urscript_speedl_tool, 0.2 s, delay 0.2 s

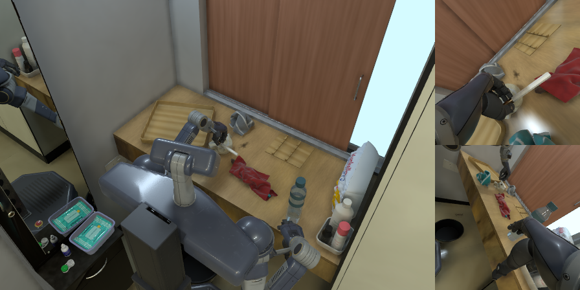R 232 1302 758, -3 98 21, -11 -21 97, 96, tips 15 -12 123, 21 105 125, 4 106 125, -13 107 122, -28 104 102. L -6 1330 1316, 1 100 0, -73 1 -69, 10, tips 15 -33 124, 21 -58 125, 4 -58 124, -13 -57 122, -28 -56 109. Base. Camera 2235, -1 72 70, 100 1 0

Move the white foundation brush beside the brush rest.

speedl(in_tool([-0.002, 0.000, 0.001, 0.00, 0.00, 0.00]), a=5) # right
rq_move(0) # right
set_thumb([0.000, 0.000, 0.000]) # right
set_index([0.000, 0.000, 0.000]) # right
set_middle([0.000, 0.000, 0.000]) # right
set_ring([0.000, 0.000, 0.000]) # right
set_little([0.000, 0.000, 0.000]) # right
speedl(in_tool([0.083, -0.116, 0.002, 0.02, 0.00, -0.07]), a=5) # left
rq_move(255) # left
set_thumb([0.000, 0.000, 0.000]) # left
set_index([0.000, 0.000, 0.000]) # left
set_middle([0.000, 0.000, 0.000]) # left
set_ring([0.000, 0.000, 0.000]) # left
set_little([0.000, 0.000, 0.000]) # left
set_base([0.000, 0.000, 0.00])
